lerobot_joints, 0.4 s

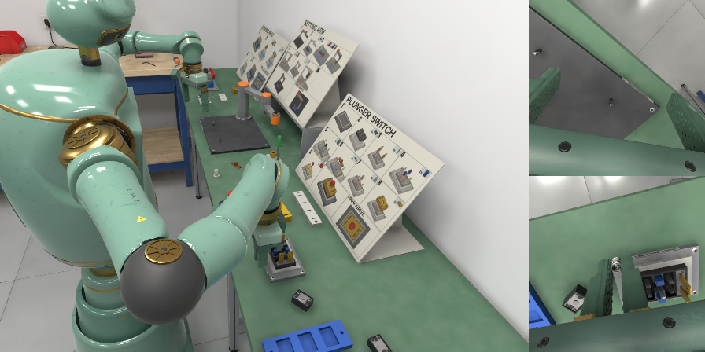R joints 116 83 -116 134 118 -100 87, 335 -344 972, 0 0 -100, 8 100 0, 11. L joints 129 87 -117 125 -123 113 -158, 357 401 1027, 1 0 -100, -38 93 0, 110. Torso joints 327. Base. Camera 130 -827 1537, 32 77 -56, 93 -36 4
{"right_j1.pos": 116.0, "right_j2.pos": 82.7, "right_j3.pos": -115.6, "right_j4.pos": 134.0, "right_j5.pos": 117.7, "right_j6.pos": -100.2, "right_j7.pos": 86.6, "right_grip.pos": 10, "left_j1.pos": 129.1, "left_j2.pos": 87.0, "left_j3.pos": -116.8, "left_j4.pos": 124.6, "left_j5.pos": -123.5, "left_j6.pos": 113.1, "left_j7.pos": -157.8, "left_grip.pos": 100, "t1.pos": 327.4, "forward.pos": 0.0, "left.pos": 0.0, "turn_left.pos": 0.0}

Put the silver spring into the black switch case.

{"right_j1.pos": 119.7, "right_j2.pos": 68.0, "right_j3.pos": -116.5, "right_j4.pos": 123.5, "right_j5.pos": 123.6, "right_j6.pos": -97.0, "right_j7.pos": 87.5, "right_grip.pos": 0, "left_j1.pos": 129.0, "left_j2.pos": 87.0, "left_j3.pos": -116.9, "left_j4.pos": 124.6, "left_j5.pos": -123.5, "left_j6.pos": 112.9, "left_j7.pos": -157.7, "left_grip.pos": 100, "t1.pos": 328.2, "forward.pos": 0.1, "left.pos": 0.0, "turn_left.pos": 0.0}
